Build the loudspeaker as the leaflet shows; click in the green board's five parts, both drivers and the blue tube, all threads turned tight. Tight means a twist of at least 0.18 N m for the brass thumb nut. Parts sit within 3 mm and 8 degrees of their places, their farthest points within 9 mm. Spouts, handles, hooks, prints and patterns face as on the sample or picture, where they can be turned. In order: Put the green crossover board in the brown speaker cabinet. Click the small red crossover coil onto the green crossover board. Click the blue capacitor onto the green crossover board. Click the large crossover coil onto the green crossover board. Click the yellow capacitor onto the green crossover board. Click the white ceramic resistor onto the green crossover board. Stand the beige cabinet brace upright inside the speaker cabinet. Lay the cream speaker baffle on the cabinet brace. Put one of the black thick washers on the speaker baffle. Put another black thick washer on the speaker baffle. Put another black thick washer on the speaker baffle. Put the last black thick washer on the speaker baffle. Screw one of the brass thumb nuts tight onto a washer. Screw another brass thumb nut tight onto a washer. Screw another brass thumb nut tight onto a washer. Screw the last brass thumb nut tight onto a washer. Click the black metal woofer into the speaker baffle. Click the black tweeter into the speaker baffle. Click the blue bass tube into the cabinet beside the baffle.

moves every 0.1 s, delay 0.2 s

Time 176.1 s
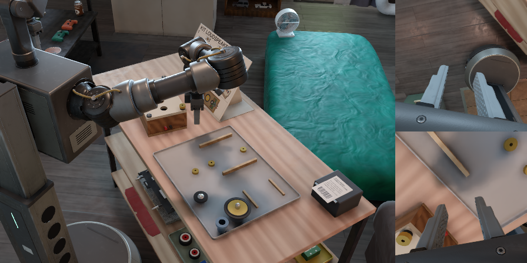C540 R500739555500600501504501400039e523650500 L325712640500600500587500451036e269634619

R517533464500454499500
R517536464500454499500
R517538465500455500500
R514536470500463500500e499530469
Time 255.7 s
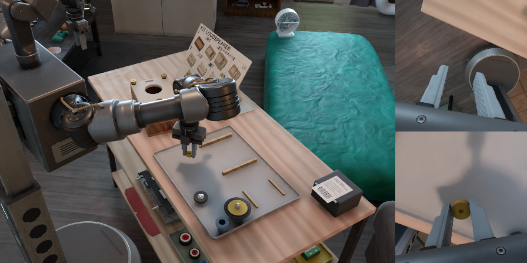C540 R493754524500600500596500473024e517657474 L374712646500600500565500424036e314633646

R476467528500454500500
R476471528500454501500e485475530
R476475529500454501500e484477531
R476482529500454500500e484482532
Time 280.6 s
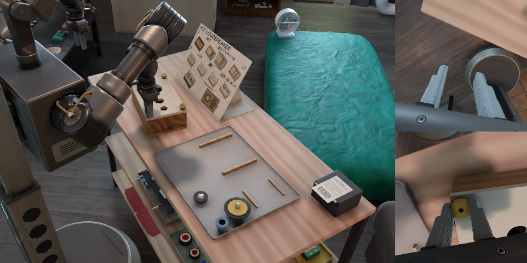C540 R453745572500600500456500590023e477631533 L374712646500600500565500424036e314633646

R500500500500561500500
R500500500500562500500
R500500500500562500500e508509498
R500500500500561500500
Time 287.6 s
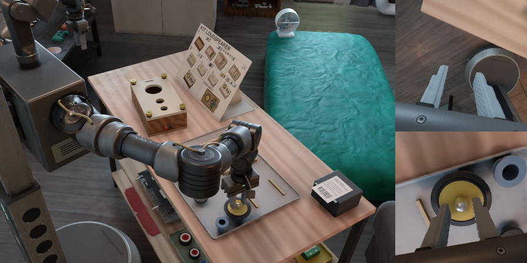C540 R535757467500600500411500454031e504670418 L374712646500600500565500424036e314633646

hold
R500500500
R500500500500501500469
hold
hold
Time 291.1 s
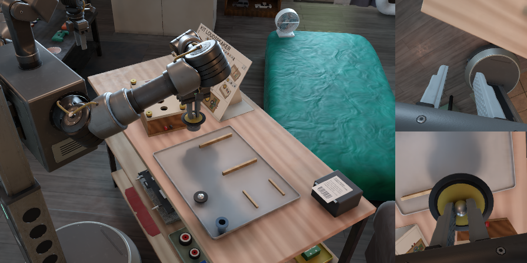C540 R496725546500600500412500453016e507636489 L374712646500600500565500424036e314633646

R469498565e469502563
R469498565e464504562
R469499565e459506560
R469499565e454508558
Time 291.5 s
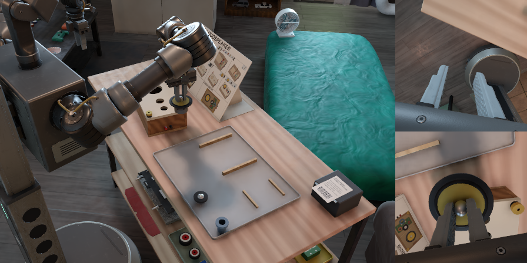C540 R483725571500600500412500453016e497637514 L374712646500600500565500424036e314633646

R471498563501499500500e450509554
R473498558e448511549
R479498545e455511538
R486498531e465509527
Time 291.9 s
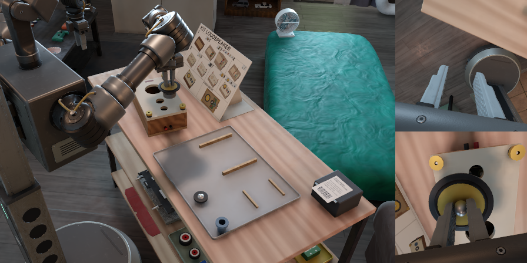C540 R470725597500600500412499453016e479640537 L374712646500600500565500424036e314633646

R494498516e480505514
Re492501505
hold
hold
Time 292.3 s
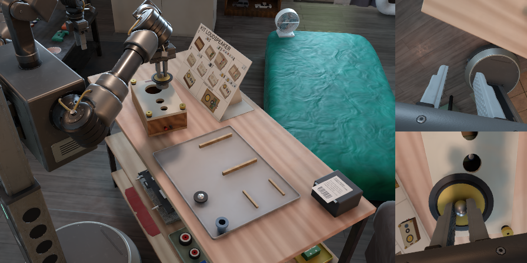C540 R463725611500600500412500452016e464644548 L374712647500600500565500424036e314633646

hold
hold
B500500501
B500500511
B500500527
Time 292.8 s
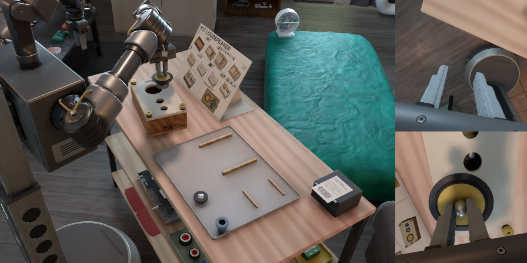C540 R463725611500600500412500452016e464644548 L374712646500600500565500424036e314634646

R498498501 L498500500 B500500539
B500500537
B500500523
hold
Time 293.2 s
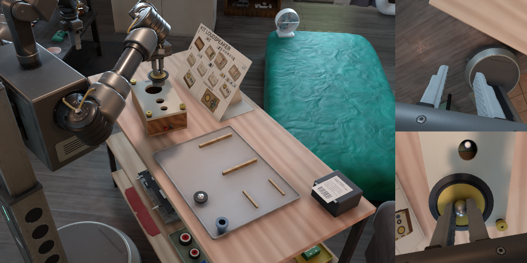C540 R457725616499600500415500447016e461644554 L365712646500600500570500428036e305634642

R505498497 L504498498
L504498498
hold
hold
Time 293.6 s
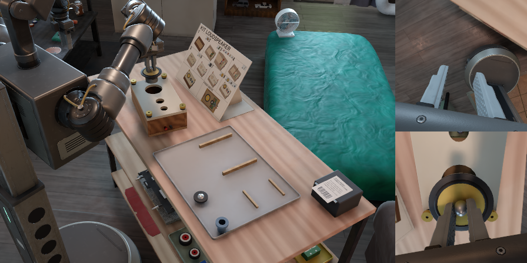C540 R452725620500600500418500443016e459644558 L359712646500600500573500431036e299634639

hold
hold
hold
R501504499
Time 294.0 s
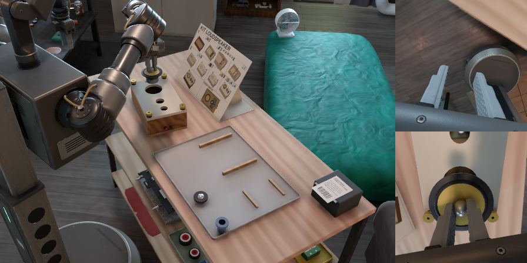C540 R452725620500600500418500443016e459643558 L359712647500600500573500431036e299634640

R500509499
R500512499
R500510499
R501506499
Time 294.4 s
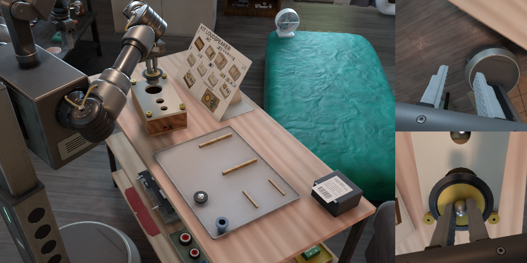C540 R452727620500600500418500443016e459645558 L359712646500600500573500431036e299634640

R500501499
hold
hold
hold
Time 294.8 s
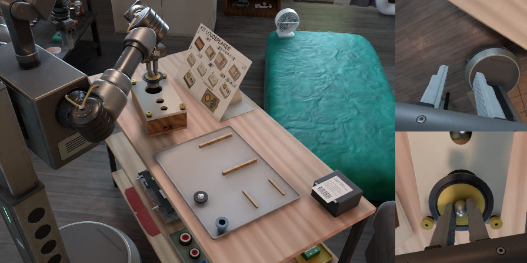C540 R452730620500600500418500443016e461647558 L359712646500600500573500431036e299634640

R500507500
R500517500
R500525499
R500525499
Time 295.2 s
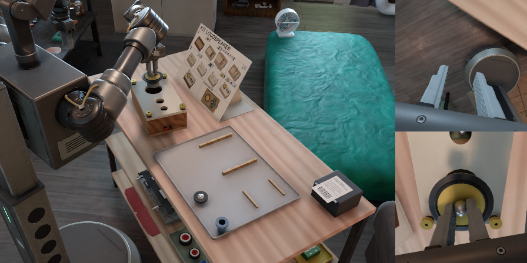C540 R452731620500600500418500443016e461647558 L359712646500600500573500431036e299634640

R500522499
R499517500
R499513500
R499510500
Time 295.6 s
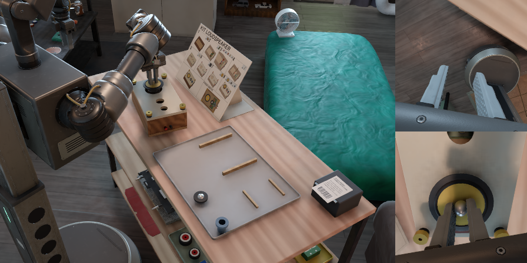C540 R452740620500600500418500443016e462654560 L359712646500600500573500431036e299634640

R500506499
hold
hold
R500505500
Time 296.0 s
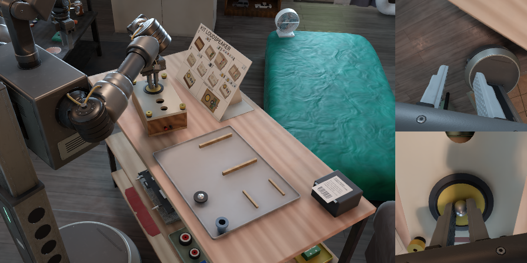C540 R452746620500600500418500443016e462657561 L359712646500600500573500431036e299634640

R500510500
R500515500
R500519500
R500520500
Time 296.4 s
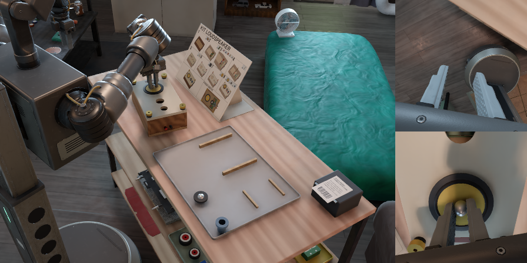C540 R452746620500600501418500443016e462657561 L359712646500600500573500431036e299633640

R500518500
R500510500
R500504500
R500498500
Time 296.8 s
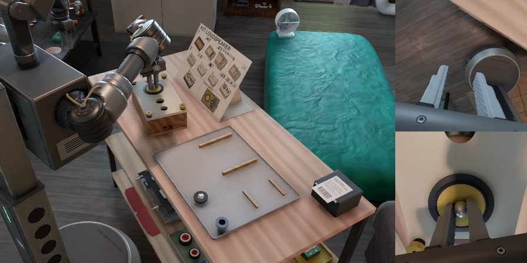C540 R452747620500600501417500444017e462658561 L359712646500600500573500431036e299634640

R500493500
R500492500
hold
hold
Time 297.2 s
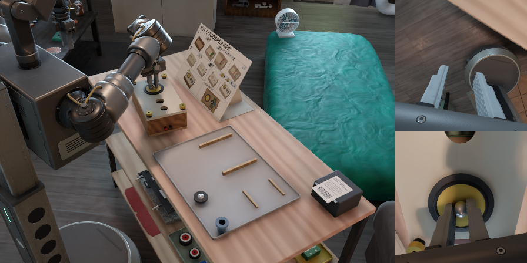C540 R452747620500600500418500443016e463658561 L359712646500600500573500431036e299634640

R500493500500500500514
hold
hold
hold
R499499498500500500533
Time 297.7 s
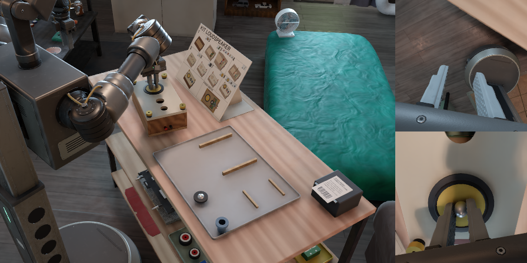C540 R452746620500600500417500444019e462658561 L359712647500600500573500431036e299633640

R501491498
R503480495e504481493
R510474479
R518476460
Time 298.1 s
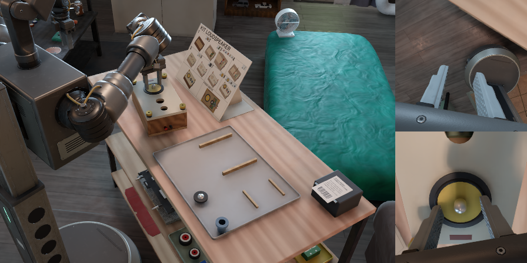C540 R452743620500600501417500444059e463656560 L359712646500600500573500431036e299634640

R526486444
R530495437
R532500435e553489450
R531500435
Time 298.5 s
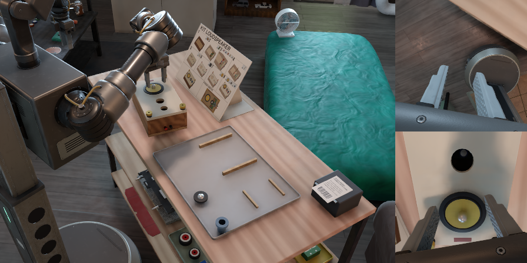C540 R458735608500600501417501444064e476646550 L359712646500600500573500431036e299634640

R530501435
R530501435
R530505435e535499444
R531508435e531501442
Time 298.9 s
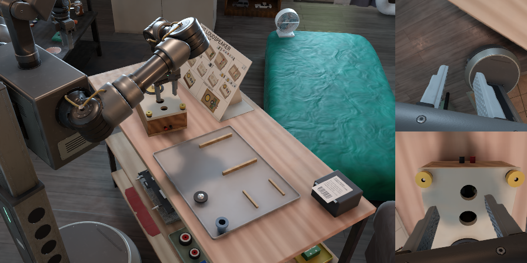C540 R471735583500600501417501444064e496643530 L359712646500600500573500431036e299634640

R530513436e528507442
R529518438e526513441
R528523439e523518442
R528526440e519521442
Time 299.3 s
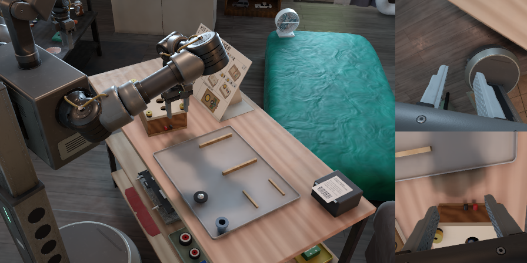C540 R482737561500600501417500444064e510644508 L359712646500600500573500431036e299634640

R528528440e515523440
R527528441
R526527443
R524525447
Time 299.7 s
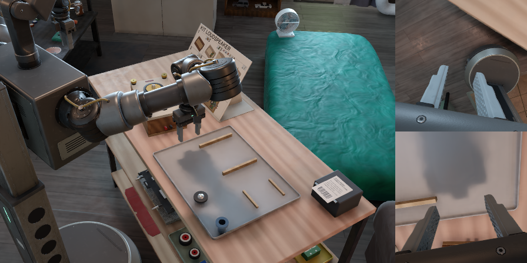C540 R495747535500600501417500444064e518651485 L359712646500600500573500431036e299634640

R519519459
R514513471
R507506486
hold
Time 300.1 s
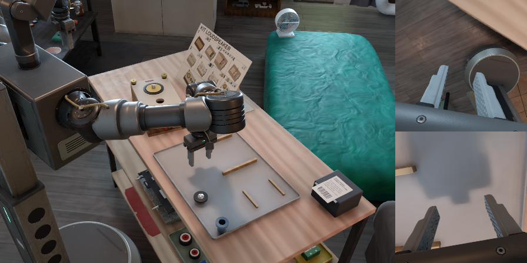C540 R505757515499600501417500444064e520661462 L359712646500600500573500431036e299634640

hold
hold
hold
B500500495
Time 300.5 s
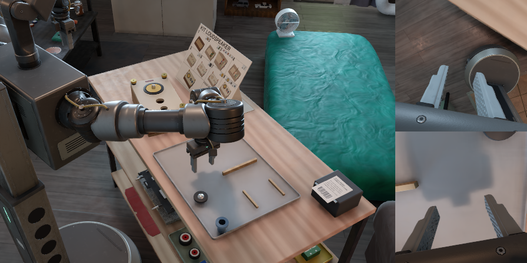C540 R506759511500600501417500444064e520663458 L359712646500600500573500431036e299634640

B500500481
B500500462
R501501498 L502500499 B500500448
B500500443
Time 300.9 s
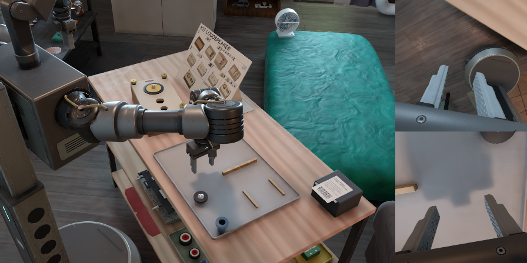C540 R506758509500600500416500445064e519663455 L362712647500600500571500430036e302634641

L502499499 B500500448
B500500462
L498500501 B500500481
hold
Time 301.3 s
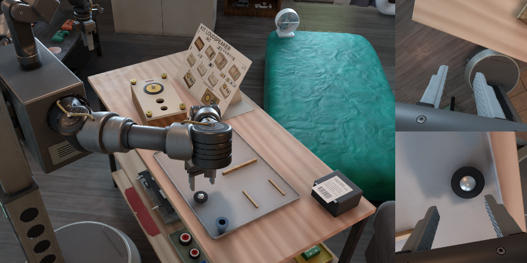C540 R506759486500600501409500459064e509663432 L385712645500600500560500420036e324634649

R500499502 L498501501
L499500501
hold
R500500500
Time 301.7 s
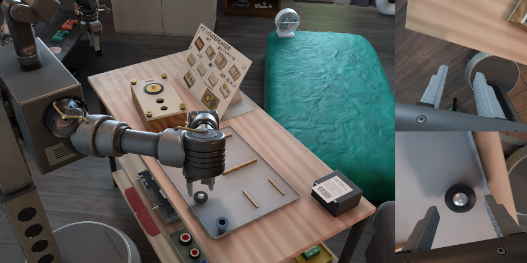C540 R505759482500600501407500462064e507663427 L389712645500600500557500418036e329634651

hold
hold
hold
hold
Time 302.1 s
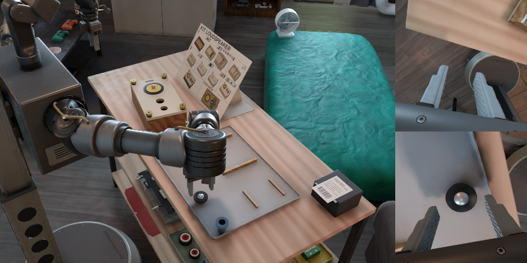C540 R505759482500600501408500462064e507663428 L389712645500600500557500418036e329634651

R500505500
R500510500
R500512500
R500510499
